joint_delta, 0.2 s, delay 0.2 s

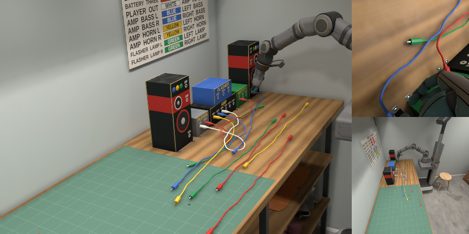R joints 20 57 1 63 15 42 -128, 625 -188 53, 39 -54 -75, 10 83 -54, 9, tips 16 24 89, 15 54 91, 6 37 55. Torso joints 547. Base. Camera -145 1584 664, 54 -77 -35, -83 -55 -7

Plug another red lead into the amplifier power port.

R477342494736566382643501t499499501i500501500m500499507 B500500500
